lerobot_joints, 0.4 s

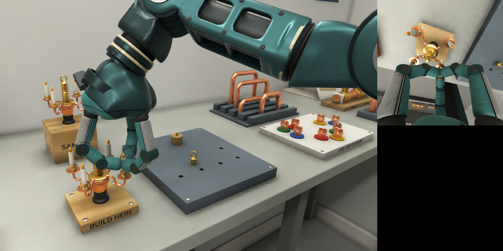R joints -10 13 91 31 -79 129, 481 131 66, 0 0 -100, -45 -89 0, 3, tips 0 -10 136, 8 5 136, -9 5 136. Torso joints 825. Camera 164 362 286, 60 -72 -36, -76 -65 4
{"j1.pos": -10.4, "j2.pos": 13.4, "j3.pos": 91.4, "j4.pos": 31.5, "j5.pos": -79.4, "j6.pos": 128.7, "grip.pos": 2, "thumb_x.pos": 0.0, "thumb_y.pos": -9.5, "thumb_z.pos": 135.6, "index_x.pos": 8.4, "index_y.pos": 4.9, "index_z.pos": 135.6, "middle_x.pos": -8.6, "middle_y.pos": 4.9, "middle_z.pos": 135.6, "t1.pos": 824.7}

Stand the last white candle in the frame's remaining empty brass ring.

{"j1.pos": -10.4, "j2.pos": 13.4, "j3.pos": 91.4, "j4.pos": 31.5, "j5.pos": -79.4, "j6.pos": 128.6, "grip.pos": 3, "thumb_x.pos": 0.0, "thumb_y.pos": -11.2, "thumb_z.pos": 136.0, "index_x.pos": 9.7, "index_y.pos": 5.5, "index_z.pos": 135.8, "middle_x.pos": -9.8, "middle_y.pos": 5.6, "middle_z.pos": 135.9, "t1.pos": 824.7}
